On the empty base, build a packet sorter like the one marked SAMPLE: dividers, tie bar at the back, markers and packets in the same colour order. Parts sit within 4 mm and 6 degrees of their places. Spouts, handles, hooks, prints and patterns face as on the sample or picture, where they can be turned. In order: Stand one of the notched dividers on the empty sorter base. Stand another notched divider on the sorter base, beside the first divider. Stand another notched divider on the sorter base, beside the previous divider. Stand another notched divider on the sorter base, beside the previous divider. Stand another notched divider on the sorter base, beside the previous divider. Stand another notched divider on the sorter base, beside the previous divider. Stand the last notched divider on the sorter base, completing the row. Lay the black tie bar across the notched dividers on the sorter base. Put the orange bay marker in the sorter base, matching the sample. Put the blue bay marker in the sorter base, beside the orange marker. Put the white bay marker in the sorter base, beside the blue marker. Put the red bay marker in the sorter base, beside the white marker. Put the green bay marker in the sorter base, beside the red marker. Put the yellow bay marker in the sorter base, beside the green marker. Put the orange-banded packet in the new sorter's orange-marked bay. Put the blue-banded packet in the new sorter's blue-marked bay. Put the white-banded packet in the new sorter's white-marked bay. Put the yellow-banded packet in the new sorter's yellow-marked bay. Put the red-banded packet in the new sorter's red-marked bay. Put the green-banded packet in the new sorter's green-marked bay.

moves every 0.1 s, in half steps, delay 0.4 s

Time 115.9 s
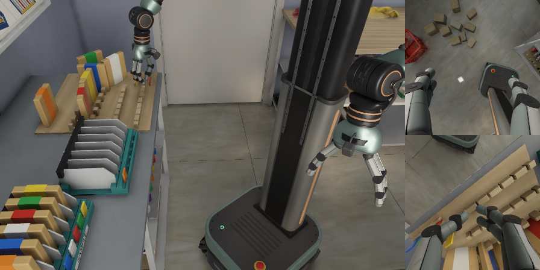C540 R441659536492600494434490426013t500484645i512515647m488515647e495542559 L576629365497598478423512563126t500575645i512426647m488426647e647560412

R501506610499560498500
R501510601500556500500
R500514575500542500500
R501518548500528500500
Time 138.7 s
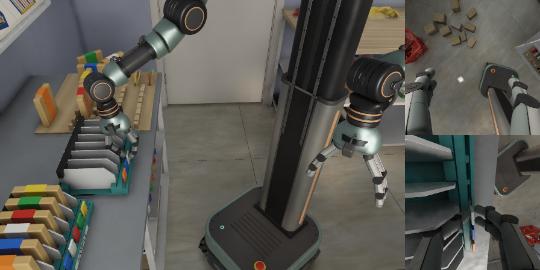C540 R439669432519598493598482506012t500484645i512514647m488513647e487577476 L575630364497598478423512563126t500575645i512426647m488426647e647560412

hold
R501474502
R501450502
R501428506500504500500
R502418514500510500500
R501420535500524500500
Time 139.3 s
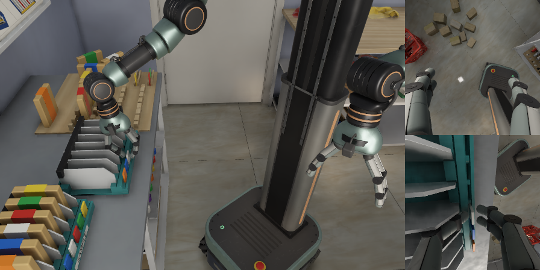C540 R439668431519598493598482506014t500484645i512515647m488515647e488577477 L575630364498598478423512563126t500575645i512426647m488426647e647560412

R502440556500538500500
R504468582502556499500
R504492602502572499500
R505508613503578501500
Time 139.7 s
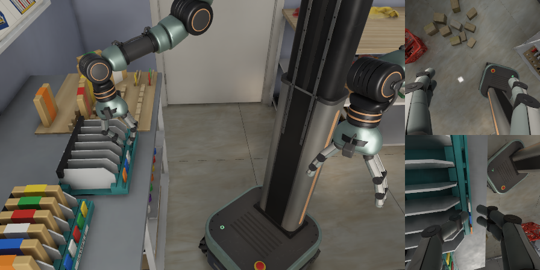C540 R439652434517598492598483498014t500484645i512515647m488515647e493580485 L576630364497598478423512563126t500575645i512426647m488426647e647560412

R503512618503582501500
R503512614503582501500
R504512611502582499500
R504514611504582498500
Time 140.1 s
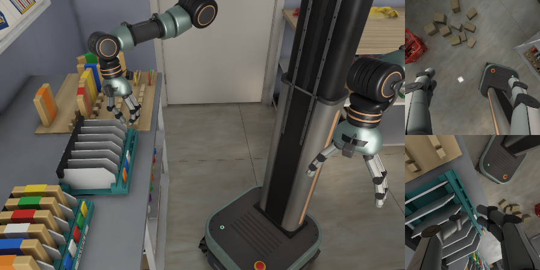C540 R440649454511598486587483454014t500484645i512515647m488515647e497580507 L575630364497598478423512563126t500575645i512426647m488426647e647560412

R502514612504582498500
R502512612504582498500
R503512614502582499500
R503512609502580499500
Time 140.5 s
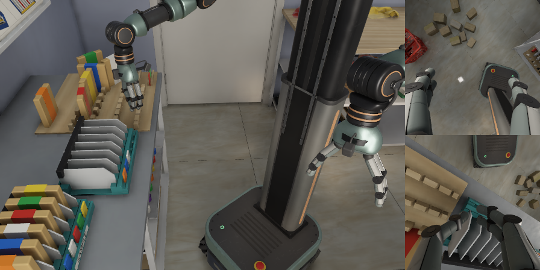C540 R440652477503599484547485413014t500484645i512515647m488515647e499572532 L576629364497598478423512563126t500575645i512426647m488426647e647560412

R503514614503584496500
R502512612503582496500
R502512612503582496500
R502512612501582497500
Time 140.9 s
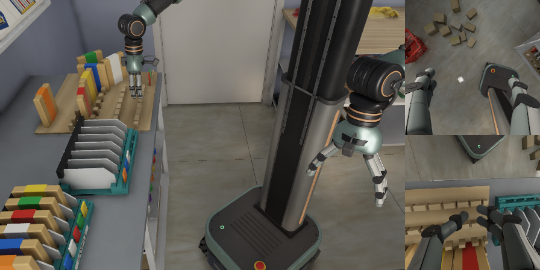C540 R440655500495599487491486401014t500484645i512515647m488515647e499558549 L576629365497598478423512563126t500575645i512426647m488426647e647560412

R502512612501582497500
R502512612501582497500
R504514611501582497500
R503514605500578496500
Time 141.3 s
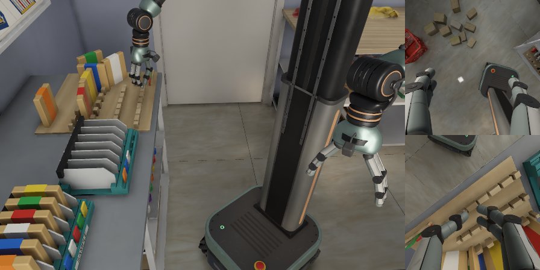C540 R441658526491599492432488427014t500484645i512515647m488515647e497546558 L576629365497598478423512563126t500575645i512426647m488426647e647560412

R501516597500572496500
R500520571499552498500
R501522544500532500500
R502514519500516500500
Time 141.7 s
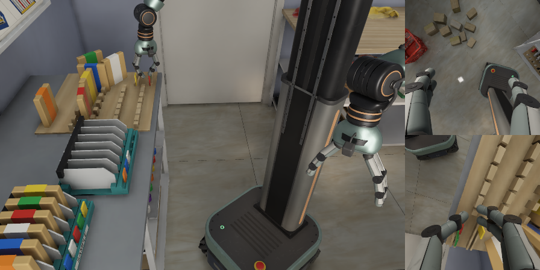C540 R441661549491600498403491476014t500484645i512515647m488515647e495541560 L576629365497598478423512563126t500575645i512426647m488426647e647560412

hold
hold
R501498497
hold
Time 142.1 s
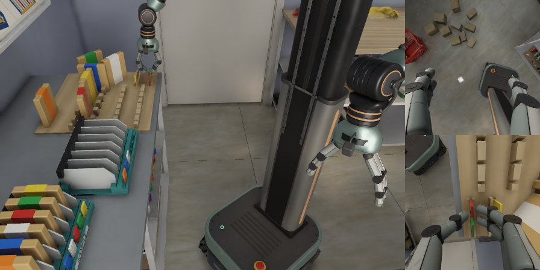C540 R441665558491600499400491497014t500484645i512515647m488515647e496545558 L576629365497597478423512563126t500575645i512426647m488426647e647560412

hold
R501498497
R502498495
hold
R501498497
hold
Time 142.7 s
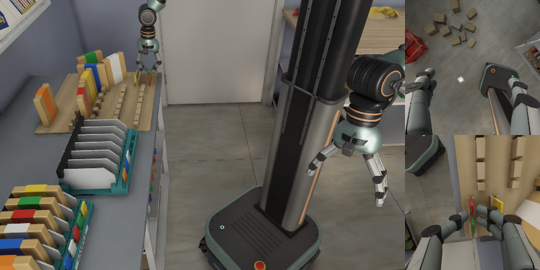C540 R441665558491600499400491497014t500484645i512515647m488515647e496545558 L576629365497597478423512563126t500575645i512426647m488426647e647560412

hold
R499508498
R499520498502500499500
R499524498
R499520498
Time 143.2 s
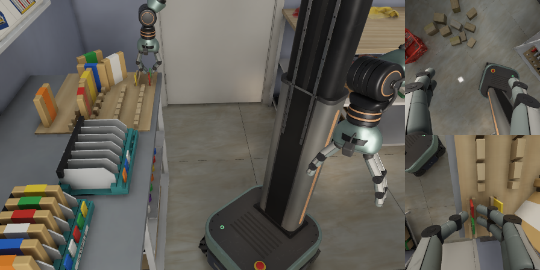C540 R441665557491600499400491497014t500484645i512515647m488515647e497545558 L576629365497598478423512563126t500575645i512426647m488426647e647560412

R499512498
hold
R500498500
Rt500504500i500495500m500496500
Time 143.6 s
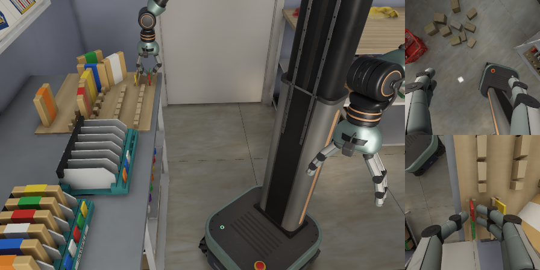C540 R441669557492600500400492497014t500484645i512515647m488515647e497551555 L576629365497598478423512563126t500575645i512426647m488426647e647560412

Rt500505500i500494500m500495500
Rt500505500i500494500m500495500
Rt500505500i500494500m500494500
Rt500505500i500494500m500495500
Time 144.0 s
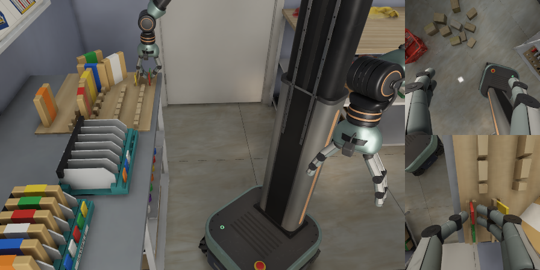C540 R441670557492600500400492497012t500485646i512514647m488514647e497552554 L576629365497598478423512563126t500575645i512426647m488426647e647560412

Rt500501499i500498499m500499499
Rt500505498i500496498m500496498
Rt500509495i500493496m500493496
Rt500512495i500491496m500492497
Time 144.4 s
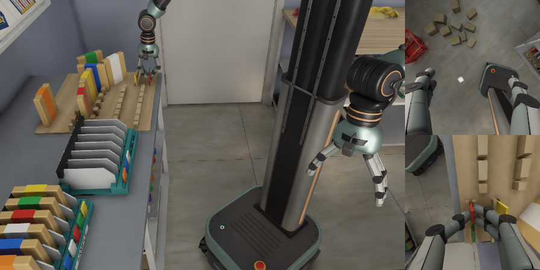C540 R441670557492600500400492497002t500490646i512509648m488509647e497551554 L576629365497598478423512563126t500575645i512426647m488426647e647560412

Rt500511495m500492497
hold
hold
R499472498501498502500
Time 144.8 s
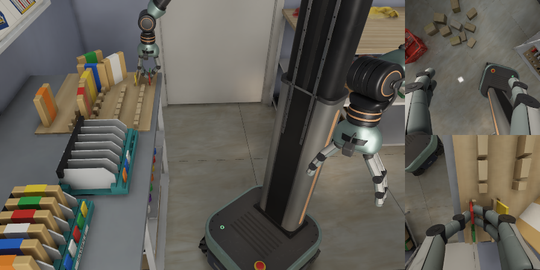C540 R441670557492600500400492497000t500490645i512508647m488508646e497551554 L576629365497598478423512563126t500575645i512426647m488426647e647560412

R500446496501496502500
R500432478500482500500
R502440453499466498500
R502458420499440498500
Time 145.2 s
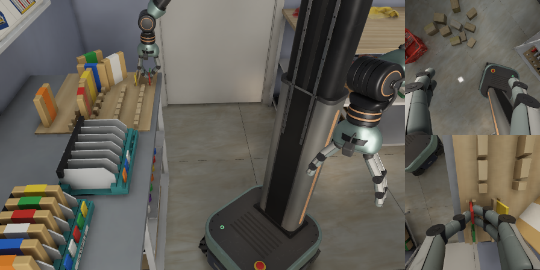C540 R441669557491600500400491496000t500491645i512508647m488508647e497550555 L576629365497598478423512563126t500575645i512426647m488426647e647560412

R501480395500422500500
R499492381500410500500
R499498381500408500500
R500500378500406500500
